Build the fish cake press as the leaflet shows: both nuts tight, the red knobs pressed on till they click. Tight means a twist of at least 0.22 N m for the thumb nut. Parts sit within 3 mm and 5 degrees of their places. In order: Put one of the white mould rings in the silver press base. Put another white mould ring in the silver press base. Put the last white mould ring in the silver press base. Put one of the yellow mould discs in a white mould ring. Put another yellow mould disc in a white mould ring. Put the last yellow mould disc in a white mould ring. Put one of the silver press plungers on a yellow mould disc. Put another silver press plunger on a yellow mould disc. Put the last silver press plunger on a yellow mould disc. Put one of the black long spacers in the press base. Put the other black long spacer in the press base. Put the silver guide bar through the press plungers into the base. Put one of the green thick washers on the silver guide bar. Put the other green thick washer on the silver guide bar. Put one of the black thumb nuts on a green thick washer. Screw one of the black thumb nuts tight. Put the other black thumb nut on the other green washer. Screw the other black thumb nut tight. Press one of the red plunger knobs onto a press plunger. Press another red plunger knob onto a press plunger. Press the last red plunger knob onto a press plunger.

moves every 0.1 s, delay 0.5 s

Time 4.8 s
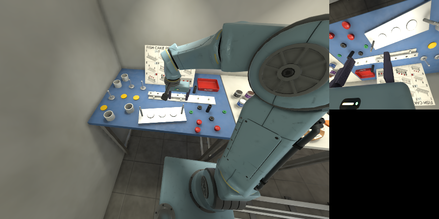C552 R507603346501600499401501512072e545520283

hold
B500500504
B500500515
B500500530
B500500544
B500500556
B500500564
B500500570
B500500573
B500500570
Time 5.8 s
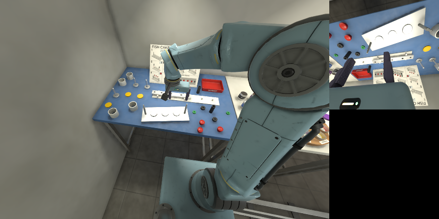C552 R507603346501600499401501512072e546520283

B500500565
B500500558
B500500547
B500500533
B500500519
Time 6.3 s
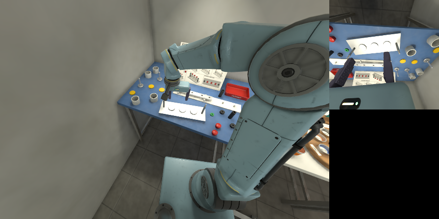C552 R507603346501600499401501512072e545520283

hold
hold
hold
hold
hold
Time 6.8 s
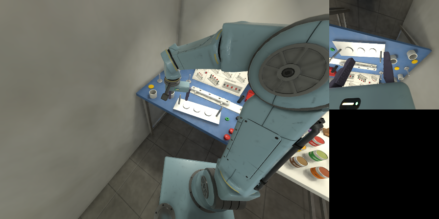C552 R507603346501600499401501512072e545520283

R509502508501507500473
R519505517503514499500
R528511525504521499500
R532517529505525498500
R536520532506527498500
R536521532506527497500
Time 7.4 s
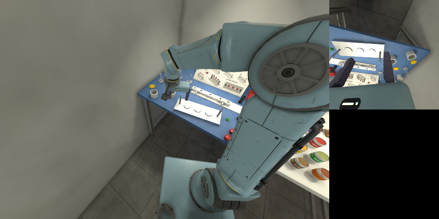C552 R509603348501600500401501516071e545520283

R536520531505527496500
R535520531504527496500
R535520531504527496500
R536521530504527495500
R536521530503526495500
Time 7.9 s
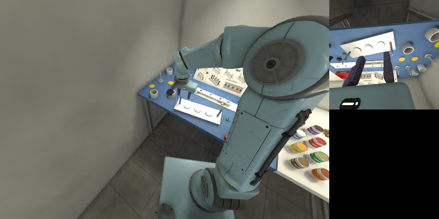C552 R524611362505600507416500554045e547523292

R537521530503527494500
R536521529502527494500
R536521529501527494500
R536521529501526494500
R536521529500526494500e505534536
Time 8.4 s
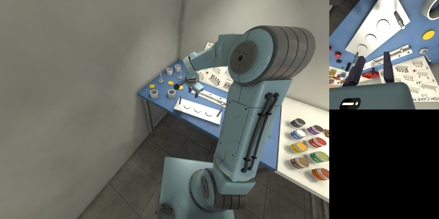C552 R545623381519598508458501591045e547531308

R535520528500527494500
R536521528499527494500
R533520526498525495500
R533521525498524495500
R527519520499519496500
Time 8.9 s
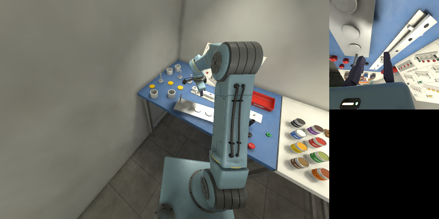C552 R564634397532595497507501600045e548547328

R519517514499514497500
R511511508499508498500
hold
hold
hold
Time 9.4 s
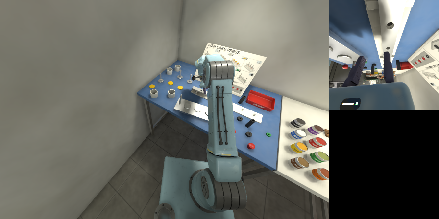C553 R581645411536591478551500586045e552572346

R502509497500500500500
R504517493
R503521494
R501520497
R501522497499501501500
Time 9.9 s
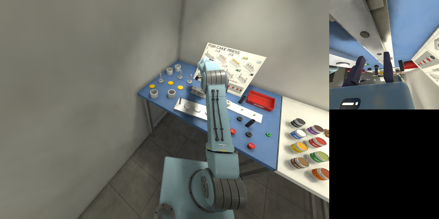C552 R584648413536590475557500582045e553579349

R501522497498501501460
R501522497498500501460
R501522497498500501460
R501522497497500501466
hold
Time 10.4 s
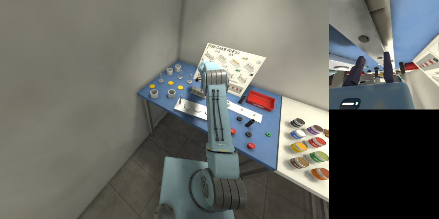C552 R585651413537590477557498582045e554578350

hold
hold
hold
R501516497
R501510497
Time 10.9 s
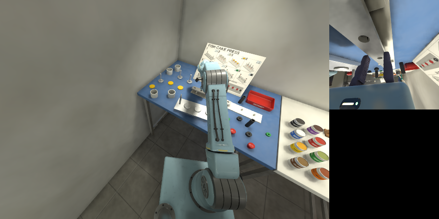C552 R585651413537590477557498582033e553578350

R502504498
R502500499499500501500
R502499500
hold
hold
R499499500
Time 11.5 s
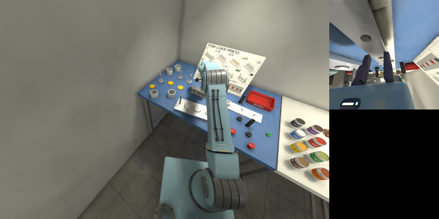C552 R585650411536590475557500582008e553578349

hold
R500500500500500500540
R501498501500500500540
R501496503500500500540
R501496505500501500539
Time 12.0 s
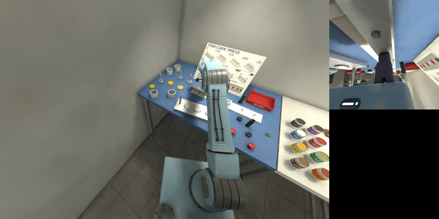C552 R585650411535590475557500582000e554577349

R502499507
R502501507
R501501507500501500500
R502500508
R502501508
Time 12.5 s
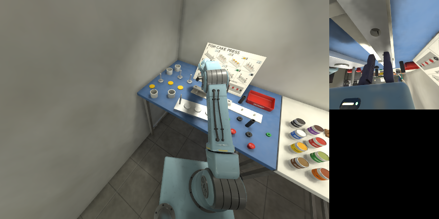C552 R585649412535590475558500582035e554578349

R501505505
R500511502
R500514500
R500513500
R500508500
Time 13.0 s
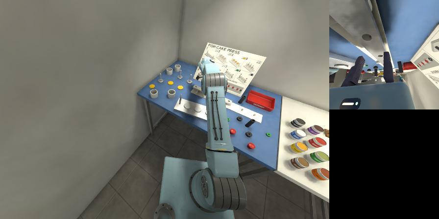C552 R586649416535590474559500581047e555585351

R500503500500501500500
hold
hold
R500500500500500500460
R500500500500500500460
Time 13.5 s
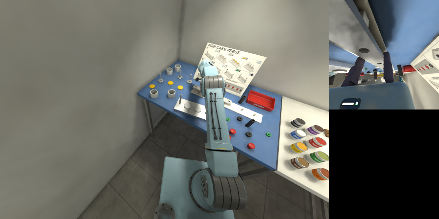C552 R586655417535590474559500581047e555588352

R500500500500500500460
R500500500500500500490
R500500500500500500490
R500500500500500500490
hold
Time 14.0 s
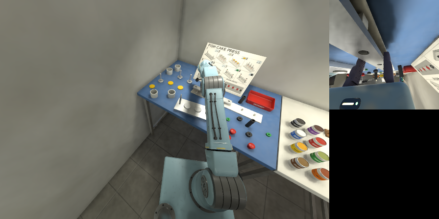C552 R586655417535590474559500580036e556589353

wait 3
R500494500
R500488500
R500485500
R500486500
R500491500
hold
hold
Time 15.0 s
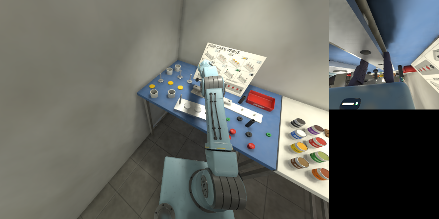C553 R586653417534590474559500580035e555587352

R494488503502501502500
R488477506504502505500
R482472509507503509500
R477474512509504512500
R475472514511504513500
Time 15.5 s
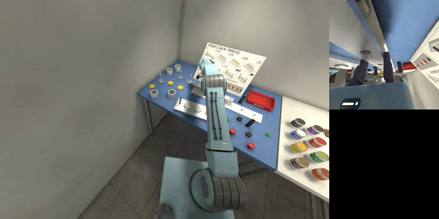C553 R586649417534590474559500580035e555586352

R474472515511505513500
R474472515511505512500
R474473514512504512500
R474472514512504512500
R475473515512505512500
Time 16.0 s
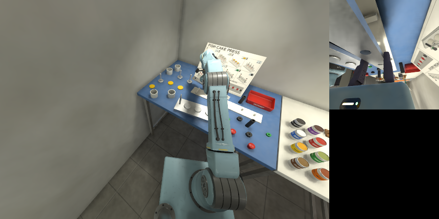C553 R576636422516598486564500577035e557579349

R474475516512505512500
R475476516513505512500
R475478516513505511500
R474479517513505511500
R474480516514504511500
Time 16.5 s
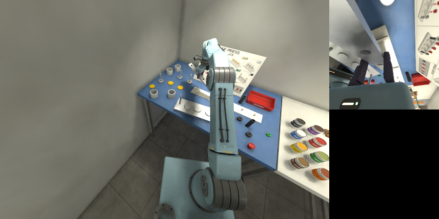C552 R563622429495600506570500571035e557571345

R475481517514504511500
R476483517513505511500
R475485518514505510500
R475487518515505510500
R475488518514505510500
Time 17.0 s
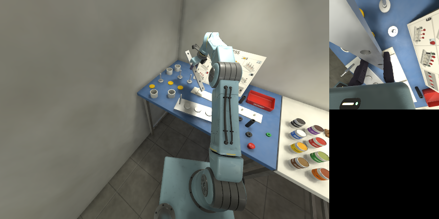C553 R548610439474591533577499564035e557564341

R476489519514505510500e503499498
R476490518515505509500
R477490518515505509500
R477490518515505509500
R477490518515505508500
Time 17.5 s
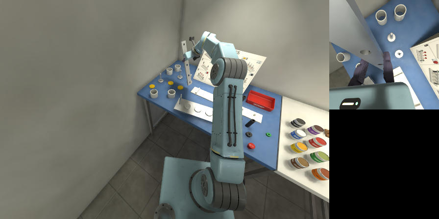C552 R534602449462572558583499556035e556560338

R478491517515505508500
R481492515513504507500
R488494511510503505500
R494496505
R498499501
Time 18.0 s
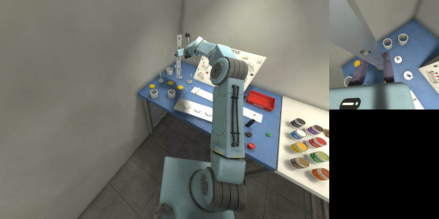C553 R522597458458549576587499549035e557562340

R500500500501500500500
hold
R500500500
R499500501
R501501506503500502500
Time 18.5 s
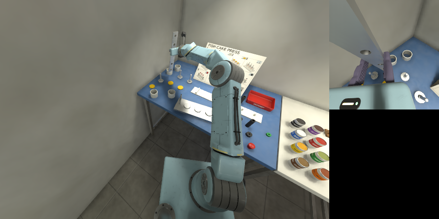C553 R515594464458532585590499544035e559567343

R504502512506500503500
R508505518508500504500
R508505520508500504500
R508508518507501504500
R505509513506501503500
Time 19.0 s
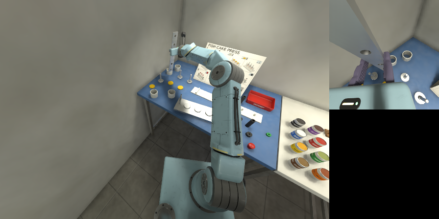C552 R514595464458530586590499544035e560569344

R502511508
R501511504502500501500
R499506501501500501500
hold
hold
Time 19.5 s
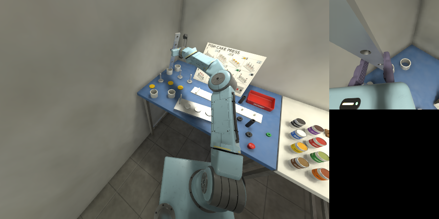C553 R517598473457516589590499544035e565586351

hold
R498501501
R497502501
R497504501
R499504501
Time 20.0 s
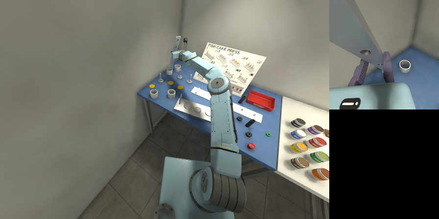C552 R517602475457513589590499544035e566591352

R500507501
R500510502
R500513502
R499513502
R499512502
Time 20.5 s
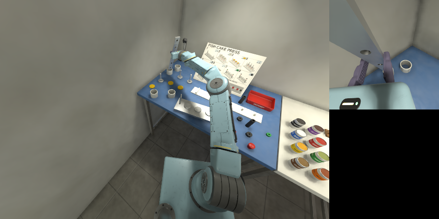C553 R516603476457513589590499544035e565592352

R499510501499500500500
R499505499498500500500
R499502498498500499500
R497500498496499498500
R496498498494499498500
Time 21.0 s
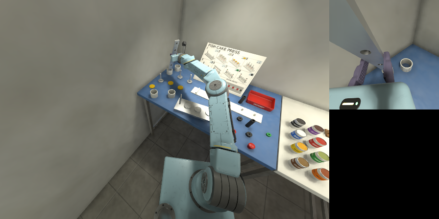C552 R516609477457513589590499544035e565598354

R495497498493500497500
R496497498493500496500
R496497498492500496500
R497496497492500497500
R497497495493500497500
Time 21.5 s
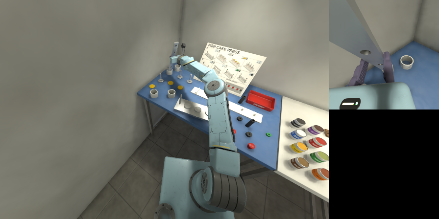C553 R515611476457521588590500544035e561593353

R498498493494501497500
R499499491495500497500
R499499490495500498500
R500500491496500498500
R499500491496500498500
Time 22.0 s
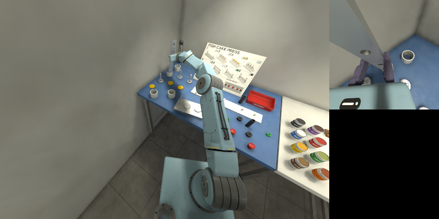C553 R513610474459536584590500544035e549586352

R500499491
R501499492499500500500
hold
hold
R499499501502500501500
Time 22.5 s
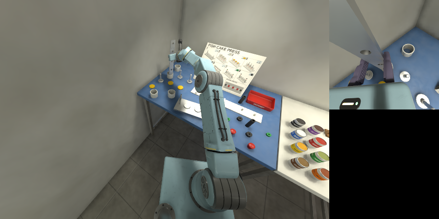C553 R513610470461545580590499544035e547578349

R499498501503500502500
R500499500502500501500
hold
R500499500
hold
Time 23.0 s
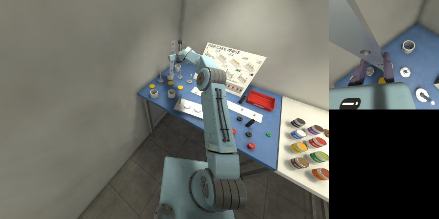C553 R514610468461546580590499544035e549575348

R500498500
R500489500
R500478500
R500473499
R500471499
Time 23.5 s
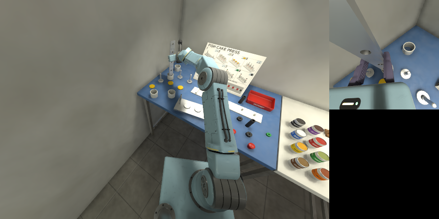C553 R513610468461543581590499544035e550576348

R501471499500500500500
R502475497499499500500
R509486491495498497500
R517498485490496495500
R521507480487495493500
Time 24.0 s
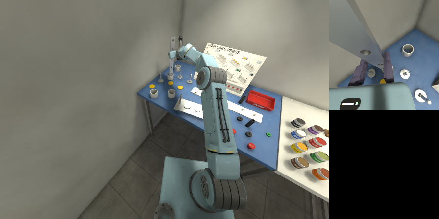C553 R513601468461543581590499544035e547573346

R523511479486495493500
R524511477486495492500
R524511477486495492500
R524512477486495492500
R524512478486495492500
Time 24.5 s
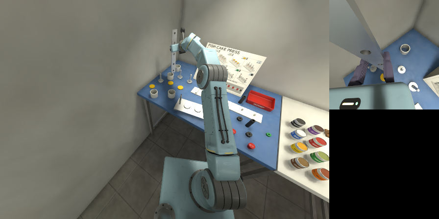C553 R520594462460556573587499548035e547568344

R524514477486494491500
R524515478486494490500
R524516478486494490500
R525517479487495490500
R525519479487495490500
